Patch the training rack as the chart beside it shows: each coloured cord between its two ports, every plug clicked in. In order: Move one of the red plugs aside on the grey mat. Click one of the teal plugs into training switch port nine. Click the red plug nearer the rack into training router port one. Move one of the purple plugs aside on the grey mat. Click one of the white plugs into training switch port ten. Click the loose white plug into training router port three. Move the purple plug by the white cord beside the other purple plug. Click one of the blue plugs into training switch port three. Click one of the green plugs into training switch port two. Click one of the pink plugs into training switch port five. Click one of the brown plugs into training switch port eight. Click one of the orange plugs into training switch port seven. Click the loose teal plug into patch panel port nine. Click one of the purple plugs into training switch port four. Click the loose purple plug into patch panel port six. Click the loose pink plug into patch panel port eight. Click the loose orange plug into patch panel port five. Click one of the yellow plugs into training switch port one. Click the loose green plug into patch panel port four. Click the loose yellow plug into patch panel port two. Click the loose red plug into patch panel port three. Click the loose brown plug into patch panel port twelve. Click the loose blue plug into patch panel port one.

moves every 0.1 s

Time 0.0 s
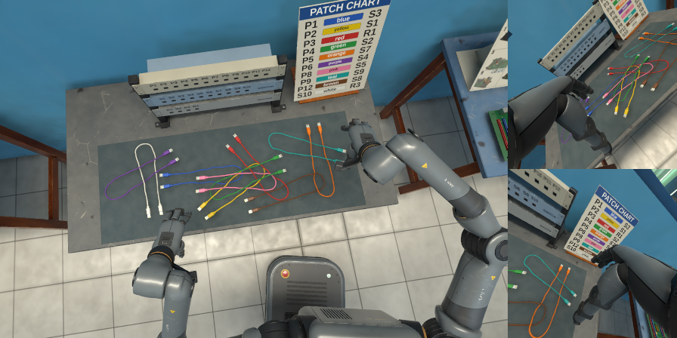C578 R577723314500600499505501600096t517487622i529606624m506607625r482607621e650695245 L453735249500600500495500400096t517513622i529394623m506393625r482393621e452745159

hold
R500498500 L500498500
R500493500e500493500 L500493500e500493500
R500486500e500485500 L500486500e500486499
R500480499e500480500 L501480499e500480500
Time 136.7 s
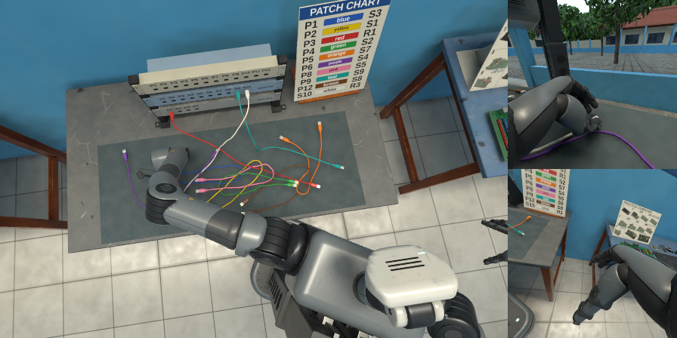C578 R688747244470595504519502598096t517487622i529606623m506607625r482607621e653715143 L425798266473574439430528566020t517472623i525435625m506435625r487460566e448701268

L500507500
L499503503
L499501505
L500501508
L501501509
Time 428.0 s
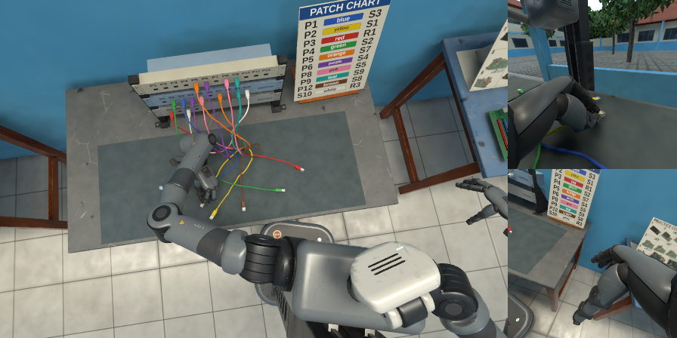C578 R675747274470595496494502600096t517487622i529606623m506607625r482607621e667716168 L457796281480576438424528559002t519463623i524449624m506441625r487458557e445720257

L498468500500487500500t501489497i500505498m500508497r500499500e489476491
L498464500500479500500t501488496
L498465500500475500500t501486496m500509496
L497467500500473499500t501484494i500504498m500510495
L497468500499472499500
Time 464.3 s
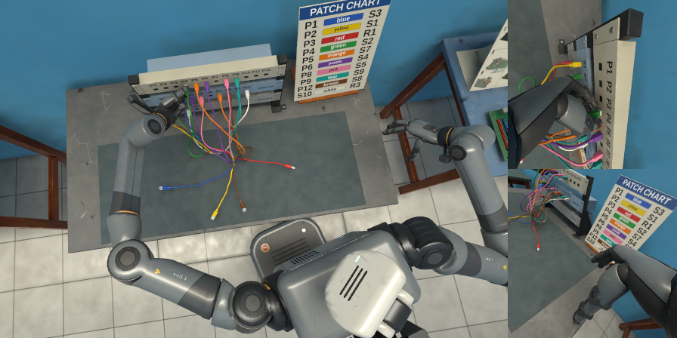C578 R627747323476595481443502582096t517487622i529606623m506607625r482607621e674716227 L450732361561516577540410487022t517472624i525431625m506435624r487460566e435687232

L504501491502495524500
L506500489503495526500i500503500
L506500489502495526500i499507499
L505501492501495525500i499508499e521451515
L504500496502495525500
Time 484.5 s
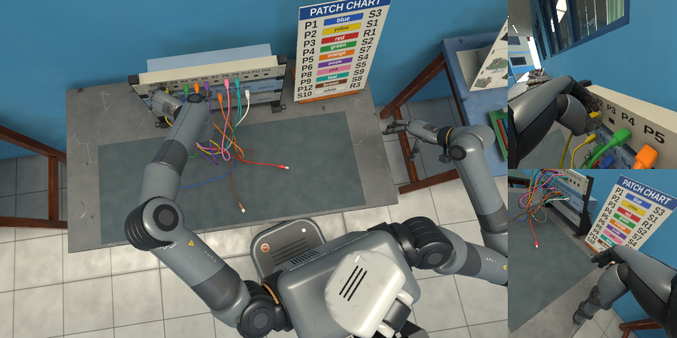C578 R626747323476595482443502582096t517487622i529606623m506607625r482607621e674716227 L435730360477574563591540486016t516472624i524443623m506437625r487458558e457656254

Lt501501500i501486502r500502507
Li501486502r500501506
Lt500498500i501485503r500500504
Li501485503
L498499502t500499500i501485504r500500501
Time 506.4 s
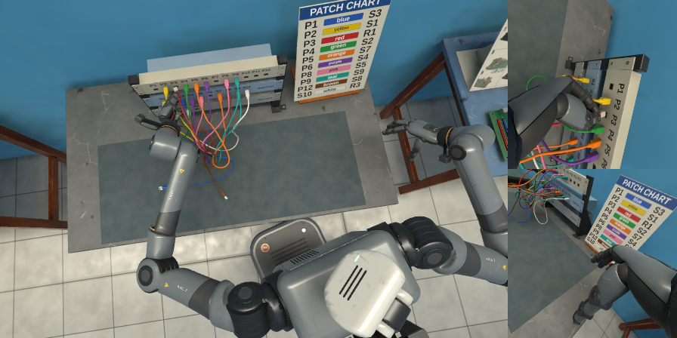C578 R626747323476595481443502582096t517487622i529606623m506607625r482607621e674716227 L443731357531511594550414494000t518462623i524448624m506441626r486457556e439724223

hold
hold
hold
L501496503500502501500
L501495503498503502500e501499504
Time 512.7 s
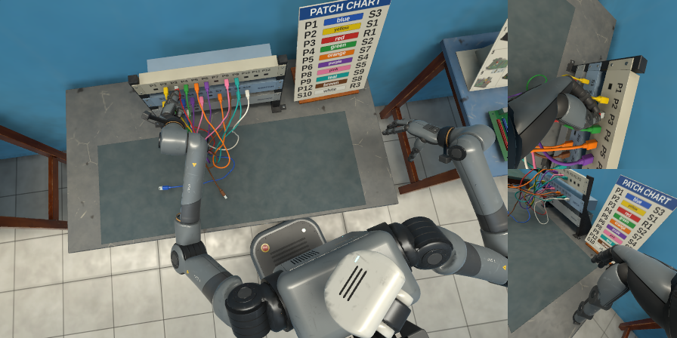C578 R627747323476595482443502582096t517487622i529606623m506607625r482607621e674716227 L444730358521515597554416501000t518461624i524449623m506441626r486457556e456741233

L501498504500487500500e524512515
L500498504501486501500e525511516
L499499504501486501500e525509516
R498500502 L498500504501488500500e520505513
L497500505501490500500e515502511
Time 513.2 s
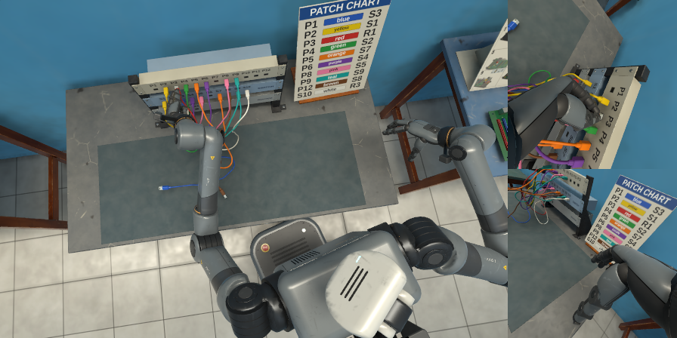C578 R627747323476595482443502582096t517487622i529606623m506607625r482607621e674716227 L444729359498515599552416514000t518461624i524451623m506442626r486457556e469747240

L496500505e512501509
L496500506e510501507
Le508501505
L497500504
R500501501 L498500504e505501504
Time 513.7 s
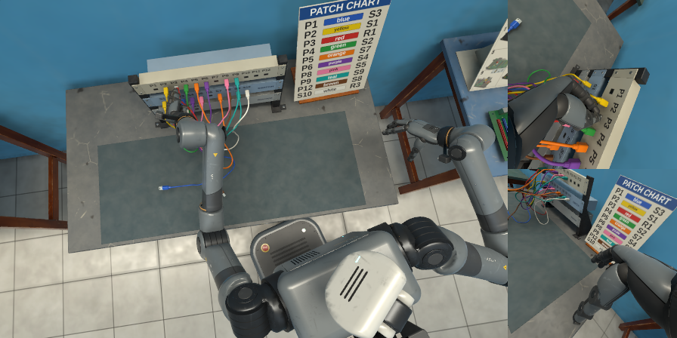C578 R626747323476595482443502582096t517487622i529606623m506607625r482607621e674715228 L443729359495515599552416515000t519461623i524451622m506441626r486457556e473748243

L498500504
hold
R500500502
hold
Lt500488495i500499500m500510495r500501502
Lt499499498i501492501m500502497r500501505e506500504
Lt498509500i501487502m500495498r500503507
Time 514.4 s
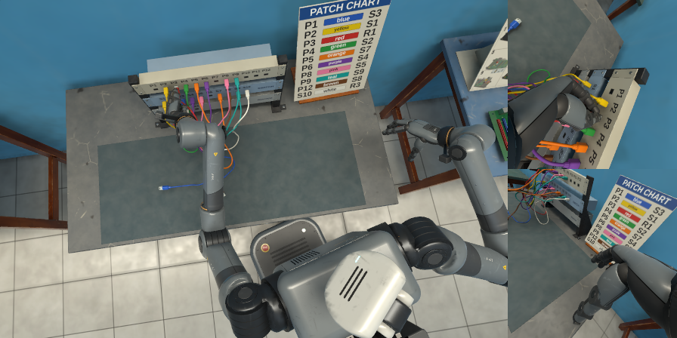C578 R627747323476595482443502582096t517487622i529606623m506607625r482607621e674716228 L443729360495515599552416515000t519461623i524449622m506440625r487458558e475748244

Lt498511501i501485502m500494499r500502508
Lt498511501i501487502m500495500r500501508
Lt499505500i501490501r500500507
Lt500501500r500500505
R498500501 L496501500m500501500r500500504
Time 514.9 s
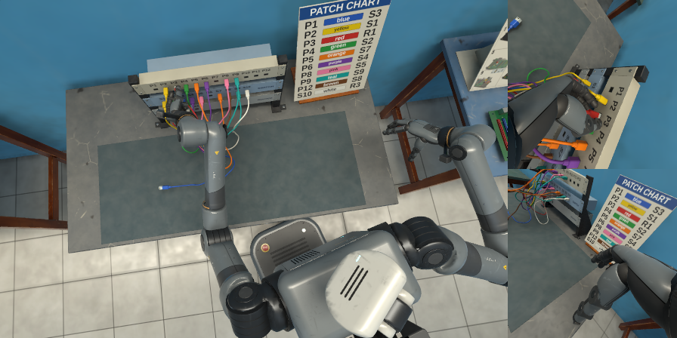C578 R627747323476595482443502582096t517487622i529606623m506607625r482607621e674716227 L444729360495515599552416515022t517472623i525433624m506434625r487460568e476748244

Lt500499500m500501500
L496500500r500500501
L496499499i500498501
L497498498501500500500i500499501
L498498494r500499500
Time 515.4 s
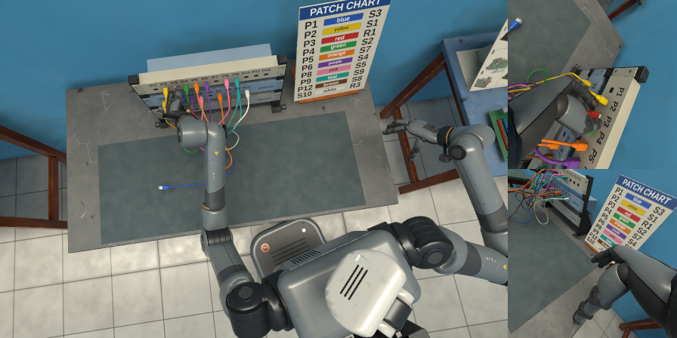C578 R627747323476595481443502582096t517487622i529606623m506607625r482607621e674716228 L444729360495515599552416515022t517472623i525432625m506435625r487460569e476748244

L498498488i500501500r500499499
L500499481
L502499476501500501500i500501499r500500499
R501500499 L502500481498501509500i500501499e503510485
R501500499 L501502490495503519500i500502500e502506490
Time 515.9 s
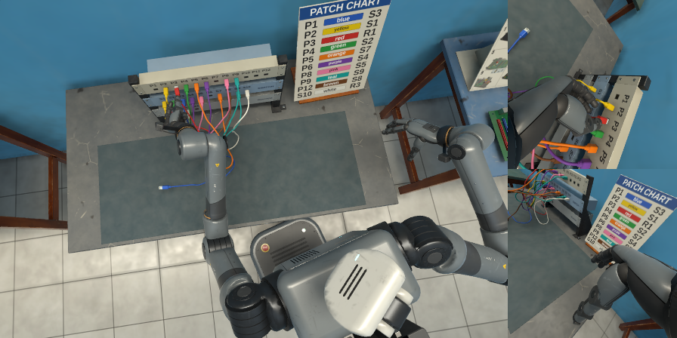C578 R626747323476595481443502582096t517487622i529606623m506607625r482607621e674716228 L444729351495515599556419515021t517472623i525434625m506435625r487459568e477753238

L500503497493504525500r500500499e503505492
L499503498493504526500i500501500
L499502498493504526500
L500501498493504526500
L500499499493504526500
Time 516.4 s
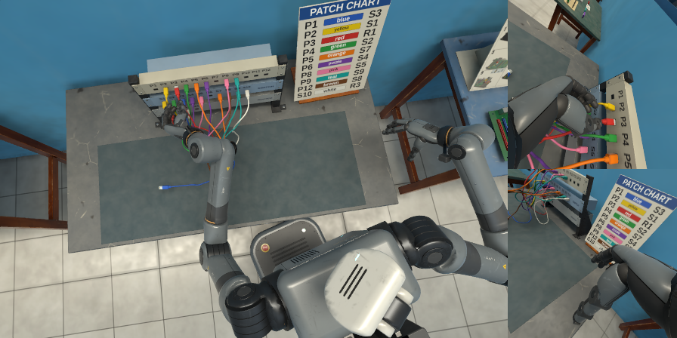C578 R626747323476595481443502582096t517487622i529606623m506607625r482607621e674716227 L444731349493525596588457518020t517472623i525435625m506435625r487459567e474754232

L501498501493504525500e482495490
L501499501493504525500
L500499500494504526500
L501499500494504526500
L501500500493504525500e482492491
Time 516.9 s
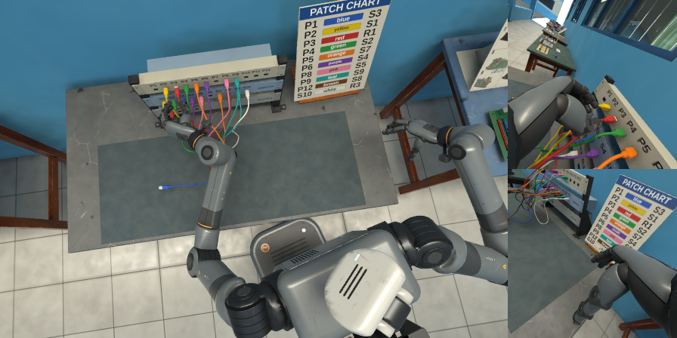C578 R627747323476595481443502582096t517487622i529606623m506607625r482607621e674716227 L445730349485532593599506514020t517472624i525435625m506435625r487459567e465751227

L501500501493505525500
L500500501493505525500
L499500505495503518500
L498500511498501509500
L498500514499501503500
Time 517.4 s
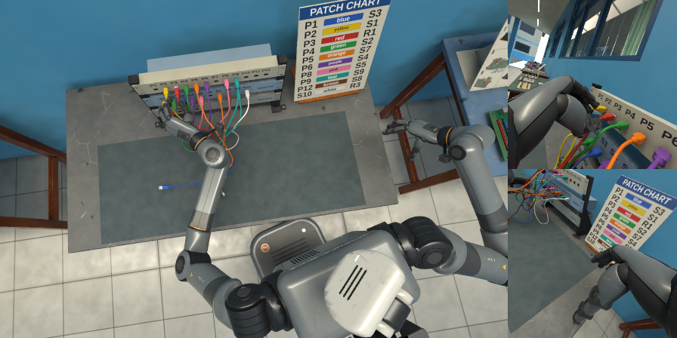C578 R627747323476595481443502582096t517487622i529606623m506607625r482607621e674716227 L445730351478535591591541506020t517472623i525435625m506435625r487459567e459747226

L498500513
L498500509
L499500504
hold
Lt500499500m500498501
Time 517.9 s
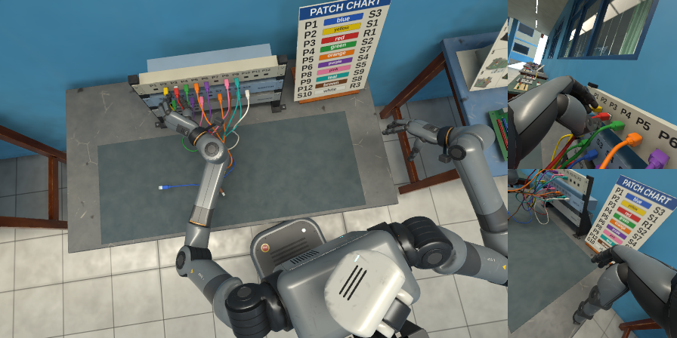C578 R626747323476595481443502582096t517487622i529606623m506607625r482607621e674716227 L444730355478536591590543505019t517472623i525435625m506437624r487459567e459746229

hold
hold
L501500500t500498500i500501500m500500501
L502501498t500495500i500505500m500504500
Lm500505500
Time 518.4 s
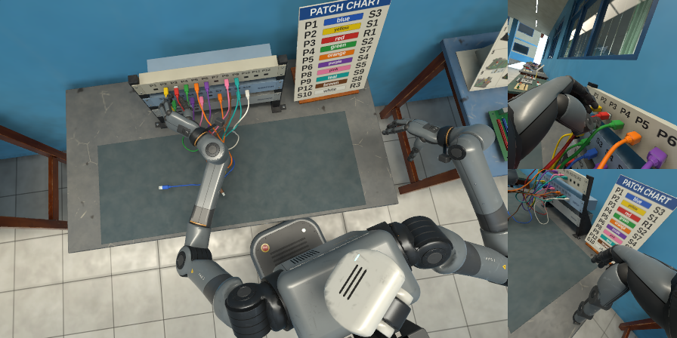C578 R626747323476595481443502582096t517487622i529606623m506607625r482607621e674716227 L445731355479536591590542505014t517468624i525438625m506438625r487459567e460746228

Lt500495500i500505500m500506500
Lt500496500i500505500m500505500
Lt500496500i500505500m500505500
Lt500495500i499505500m500505500
L499499501t500495500i499505500m500505500
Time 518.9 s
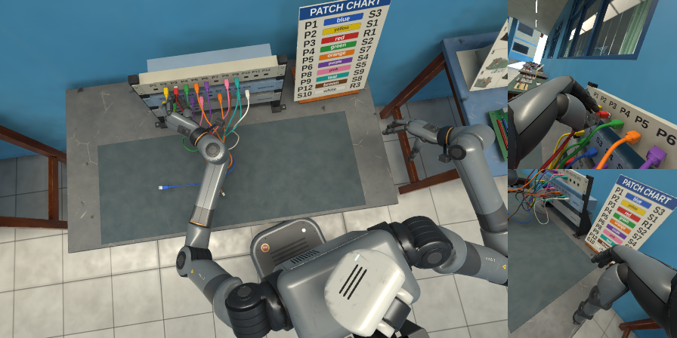C578 R627747323476595481443502582096t517487622i529606623m506607625r482607621e674716227 L445731355479536591590542505001t516463624i524445625m506446625r487459567e460747228

Lt501500500i499506500m500505500
L500500502i500501500m500506500
L500500504t502490497i500505498m500504498e498497504
L500500505499500500500r500500498
L500500507t502488497
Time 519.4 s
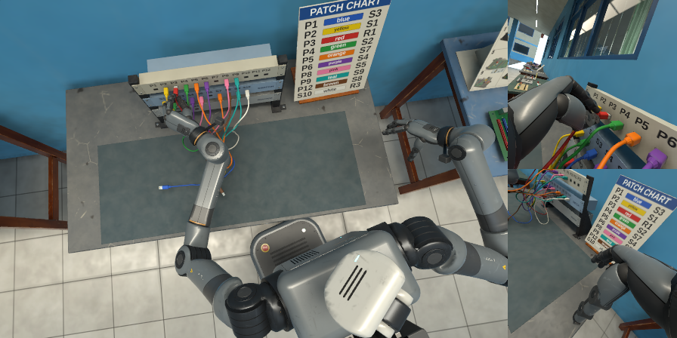C578 R626747323476595481443502582096t517487622i529606623m506607625r482607621e674716227 L445730355478536591590542505000t515463624i524447625m506450624r487459566e459746229

L500501508t502488497i500506498m500503498r500500498
L499502511500500500500r500500498
L498503514t503487496i499507497m500504498r500500498
L499503514
L501504516t503485495i499508497m500505498r500500499
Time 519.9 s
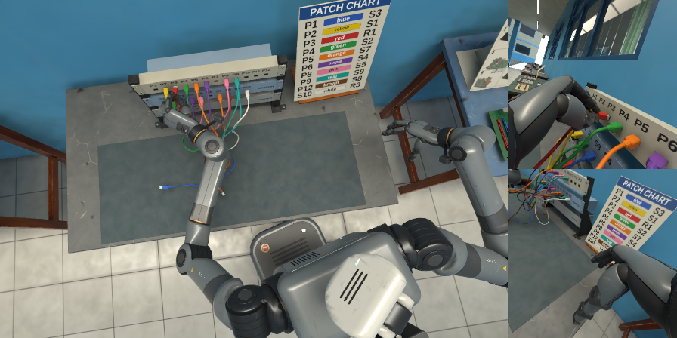C578 R626747322476595482443502582096t517487622i529606623m506607625r482607621e674716228 L444730356477536591590543506000t515462624i524446625m506450624r487459563e460745231

R500502504 L503504515
L505504512t504484494i499510496m500506497r500500499
L501503508t504482494
L499502505
L498502504t504480493i499512496m500506497r500499499
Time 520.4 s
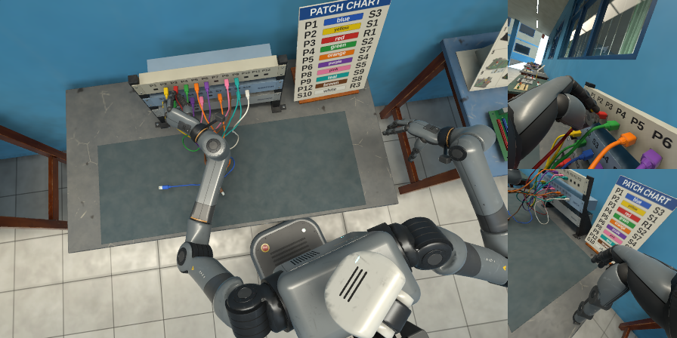C578 R627747323476595482443502582096t517487622i529606623m506607625r482607621e674716227 L445730357478536591590542505000t515462624i524445625m506450624r487459562e460746232

L498502504
R499500502 Lt504479492i499513495m500507496r500500499
R498500502 L498502505t504478491i499513494m500508495r500500499
L498502504t504477490i499514494
R499501502 L498502504t504476490m500509495r500500499
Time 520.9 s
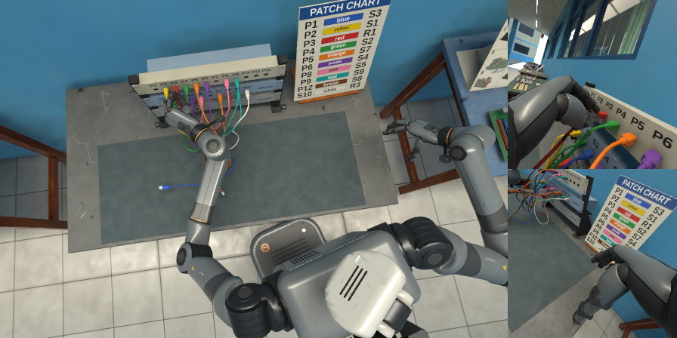C578 R627747323476595482444502583096t517487622i529606623m506607625r482607621e674716227 L445730357478536591590543505000t515461624i524445626m506451623r487459560e460746231

R499501502 Lt505475490i499515494
L499504502t505474489i499516493m500509495
L499507502
L499507505499501499500t505473488i499517493m500510495r500499499
L498507510t505472487
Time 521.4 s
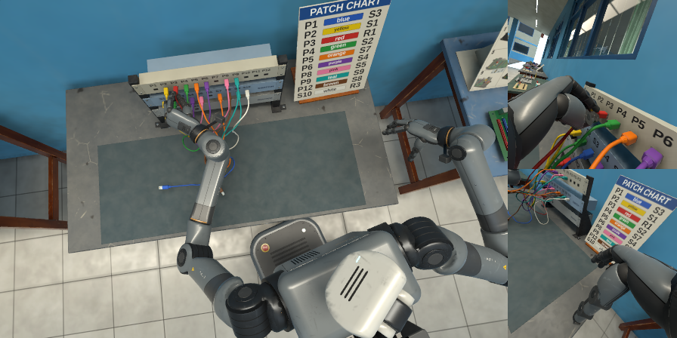C578 R627747323476595482443502582096t517487622i529606623m506607625r482607621e674716228 L445730357479535591591542505000t516460623i524445626m506452623r487458559e460746231

L499507513t505472487i498519492m500510494
R500501503 L500508515t505470486r500500499
L501508515499501500500
R499502504 L501508514t506469485i498520491m500510494
R499502504 L500507511t506468484m500511493r500500499
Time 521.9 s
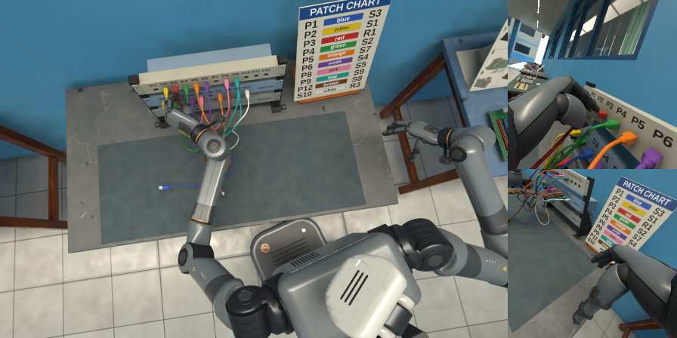C578 R626747322476595482443501582096t517487622i529606623m506607625r482607621e674716228 L445730357478535591590542506000t516459623i524444626m506454622r487458558e461746232

R500502505 L499506508e497496501
L499505508t506467483i498522490
L499505508
L499505508t506466481i498524489m500511493r500499499
R498501504 L498505508
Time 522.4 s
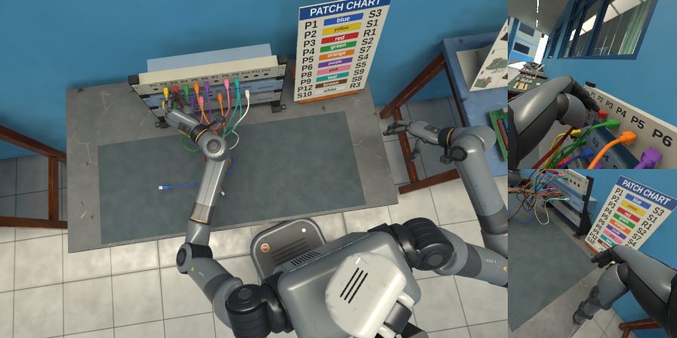C578 R627747322476595482443502582096t517487622i529606623m506607625r482607621e673716227 L445730357478535591590542505000t516459623i524444626m506454622r486457557e460745231

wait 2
L499505508i498523490
L499505507t504476488i499517492m500504496r500501502
L499505506t502496497i500500498m500491501r500502506
L499504504t501511501i501492500m500486502r500501507
R499501502 L500501496t500514501i501489500m500483503r500501506
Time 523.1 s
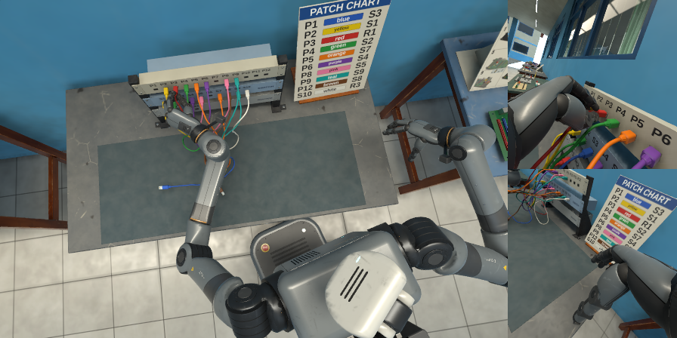C578 R627747323476595482444502582096t517487622i529606623m506607625r482607621e674716227 L445731357479535591590542505000t517460622i525441625m506449621r487459562e460745231

L501496487498502500500t500515502i501492499m500481504r500501505
L501489476497509499500t500510500m500486502
R499499499 L502483466495517499500t500506500i500501499m500497500e474491456
L501481464494522500500t500501500m500503500e467480448
L501481466493525500500t500497500e465468446
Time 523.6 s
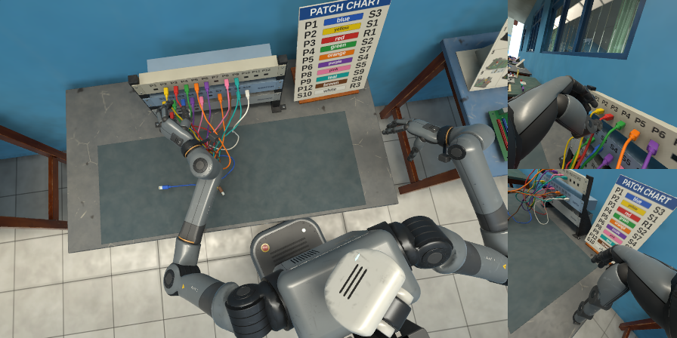C578 R626747323476595481443502582096t517487622i529606623m506607625r482607621e674716228 L447725344499542591589541482025t517475623i525434624m506433625r487460567e450742213

L505484468493527501500e467458446
L509488469493527502500e471449449
R501500500 L512491469493527502500
R502500499 L515493469493527503500
L516496470493526503500
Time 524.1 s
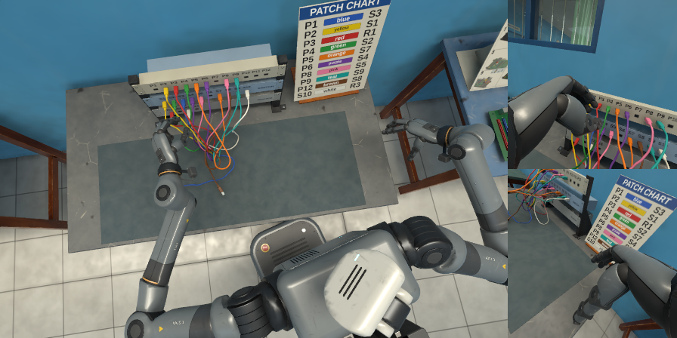C578 R626747323476595481443502582096t517487622i529606623m506607625r482607621e674716228 L452720328536552577571539441021t517472623i525435624m506435625r487460567e436714187

L516498471494526504500
L517500471494527504500
L517503472494527505500
L516508474495527506500
L514514476496526506500e501475508
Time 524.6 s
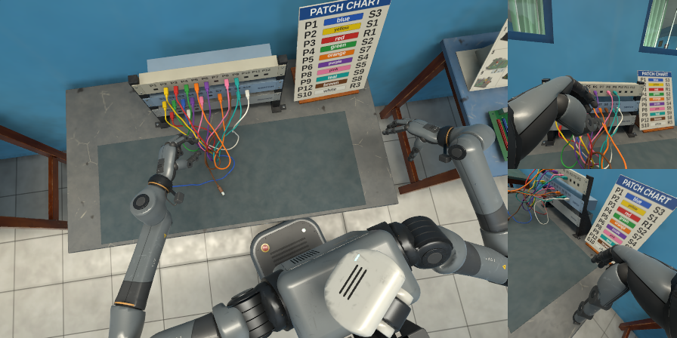C578 R627747323476595481443502582096t517487622i529606623m506607625r482607621e674716227 L464721309564564543526535410021t517472623i525435624m506435625r487460567e436683180

L509522480497526506500e496499512
L506529484497526506500e492518518
L504534490497526507500e490533524
L503538496497526507500e490539531
L502539499497526507500
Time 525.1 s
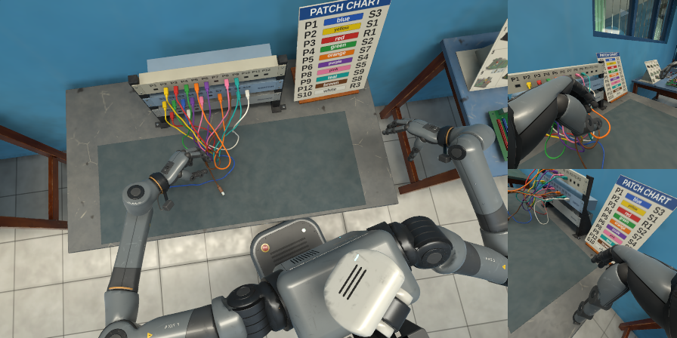C578 R626747323476595481443502582096t517487622i529606623m506607625r482607621e674716227 L468737300568573507476531408021t517472623i525435624m506435625r487460567e432693190

L503539501499527508500
L503538501500526508500
R500500500 L503538501501526508500
L502537501501526507500
L502537501502526507500
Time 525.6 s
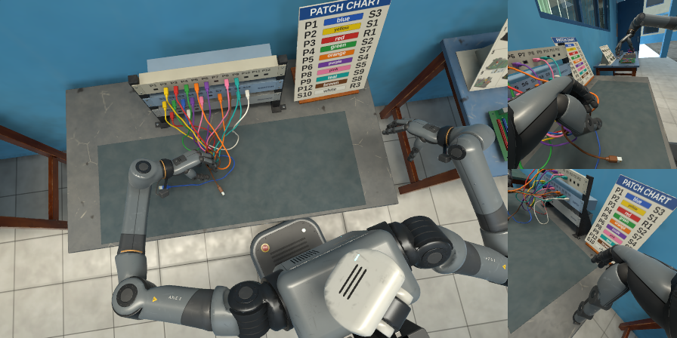C578 R626747323476595481443502582096t517487622i529606623m506607625r482607621e674716227 L469758299554581477432526432021t517472623i525435624m506435625r487460567e432708211

L503537501503526507500
L503536501503526507500
L502535501504525506500
L502535501504524506500
L502532501503517504500
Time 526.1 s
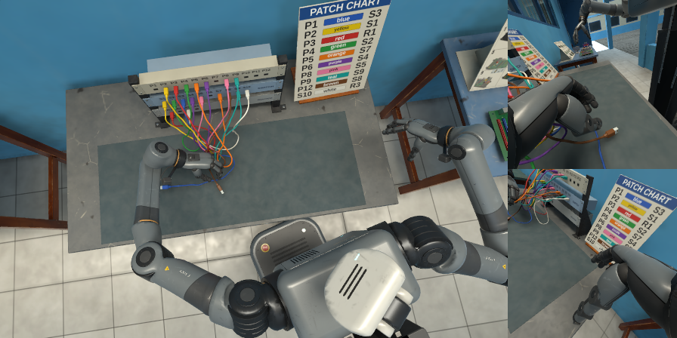C578 R626747323476595481443502582096t517487622i529606623m506607625r482607621e674716227 L470778299530588463406520474021t517472623i525435624m506435625r487460567e439716232

L501526501502509502500
L500518500
L500510499501501501500
L500504499
L500501500
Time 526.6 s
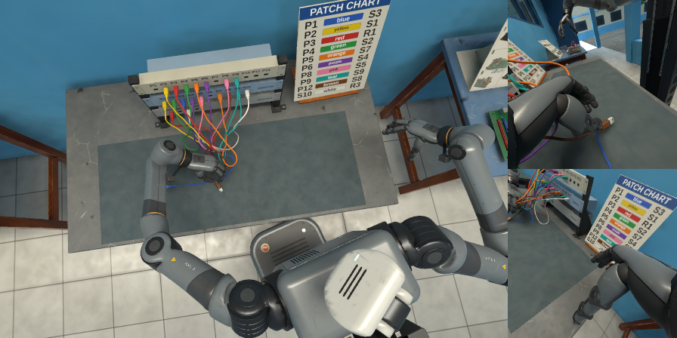C578 R626747323476595481443502582096t517487622i529606623m506607625r482607621e674716227 L470786299525589462404519482021t517472623i525435624m506435625r487460567e443720236

hold
hold
L501505496499501500500
L502511493498502499500
L503517491497502498500
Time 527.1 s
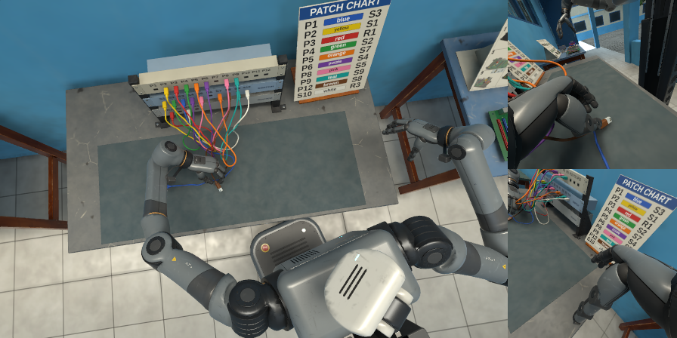C578 R626747323476595481443502582096t517487622i529606623m506607625r482607621e674716227 L470789297525589461403520483021t517472623i525435624m506435625r487460567e443721237

L503520492497502498500
L502520494498502499500
L501517497
L500511499
L500506500
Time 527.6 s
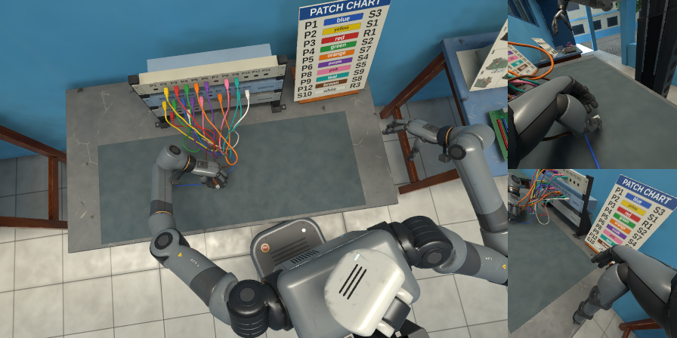C578 R626747323476595481443502582096t517487622i529606623m506607625r482607621e674716227 L471797295526587458403521485021t517472623i525435624m506435625r487460567e447725239

L500503500
hold
hold
hold
L500494500498503499500
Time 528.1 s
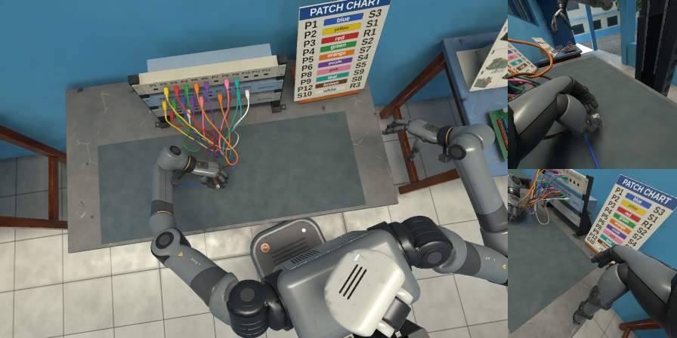C578 R626747323476595481443502582096t517487622i529606623m506607625r482607621e674716227 L471798295525587458403521485021t517472623i525435624m506435625r487460567e447725239

L499490502497506498500
L497493508495508498500
L495499512494509498500
L496506510496506498500
L498510505
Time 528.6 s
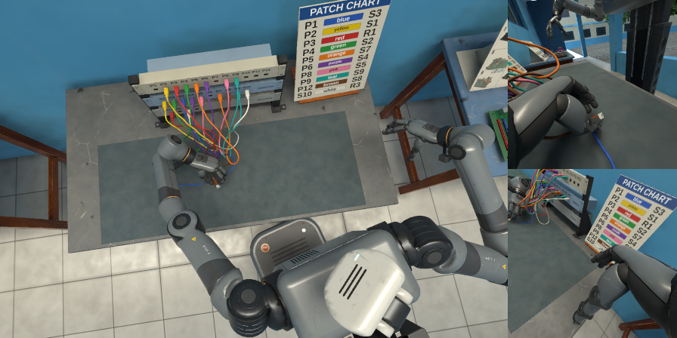C578 R627747323476595481443502582096t517487622i529606623m506607625r482607621e674716227 L469796299523582448403524495021t517472623i525435624m506435625r487460567e459727253

L500509501500501501500
L500505500500501501500
L500503500
L500502500
hold
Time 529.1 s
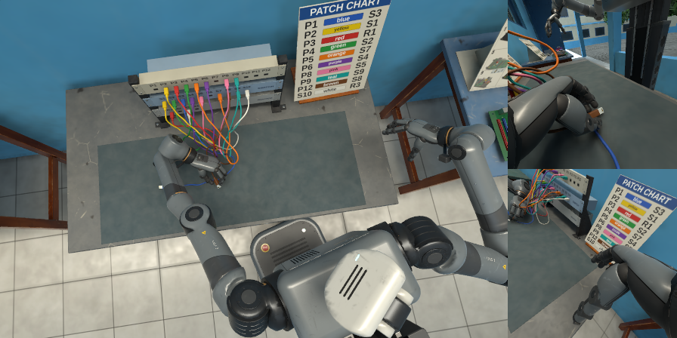C578 R627747323476595481443502582096t517487622i529606623m506607625r482607621e674716227 L469799299522582448403524496020t518471623i525435624m506435625r487460567e465728257

hold
hold
Lt498501501
Lt498502501
hold
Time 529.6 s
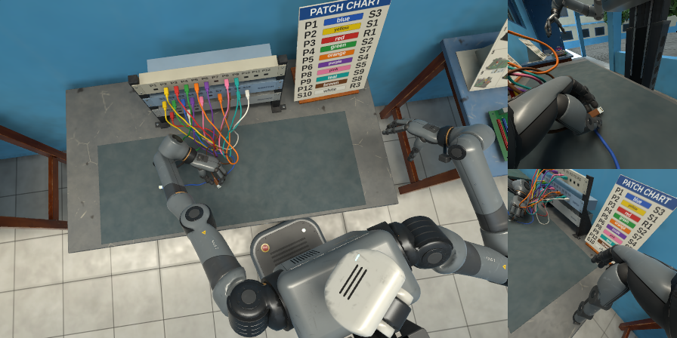C578 R627747323476595481443502582096t517487622i529606623m506607625r482607621e674716227 L469798299522582448403524496019t518470624i525435624m506435625r487460567e465728257

Lt498500500m500502500
Lt499495500i500504500m500505500
L500503500m500506500
Lt499495500m500506500
L502503500t499500499i500499500m500506499
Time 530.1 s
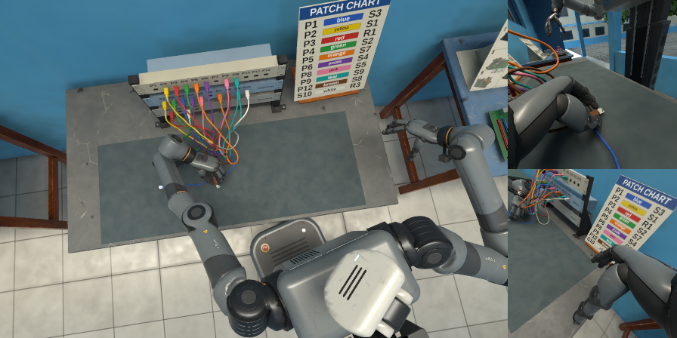C578 R626747323476595481443502582096t517487622i529606623m506607625r482607621e674716228 L468799299522583448403523496013t518468624i525437625m506440625r487460567e466729258

Lt499493498i500503499m500504498r500500499
Lt500486496i499506499m500506497r500500497e510504504
Lt501480494i499509498m500508496
Lr500500497e499501500
Lr500500497
